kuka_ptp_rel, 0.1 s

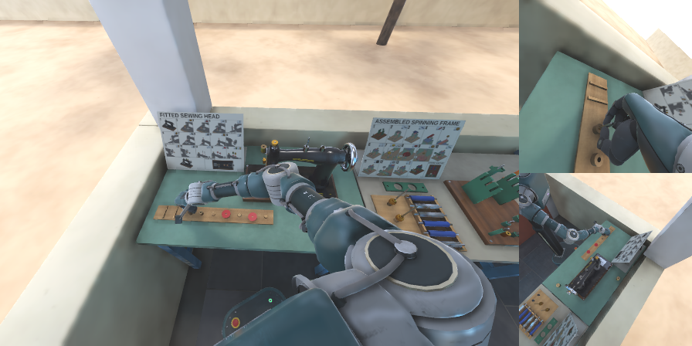R joints 54 12 -93 61 40 -30 33, 581 82 35, 0 0 -100, 79 62 0, 0, tips 18 36 106, 19 53 108, 6 43 71, -10 40 63, -21 39 57. Torso joints 839. Base. Head -27 53. Camera 121 -36 791, 53 -27 -80, -46 -89 0

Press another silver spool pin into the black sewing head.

PTP_REL {A1 0.03, A2 0.09, A3 0.04, A4 0.23, A5 -0.10, A6 -0.14, A7 0.11}
SET_index({index_x 0.4, index_y -1.2, index_z -0.1})
SET_middle({middle_x 0.0, middle_y 0.0, middle_z -1.1})
SET_little({little_x 0.0, little_y 0.5, little_z -1.1})
